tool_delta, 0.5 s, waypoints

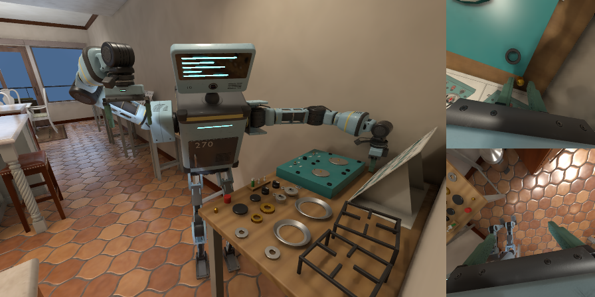R -317 147 665, 0 100 0, -98 0 -22, 110. L 748 467 916, 6 100 7, 64 -9 76, 28. Base. Camera 1343, -1 35 94, 100 2 0

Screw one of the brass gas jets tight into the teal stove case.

R500500500500500500500 L500499508500500501500 B500500500
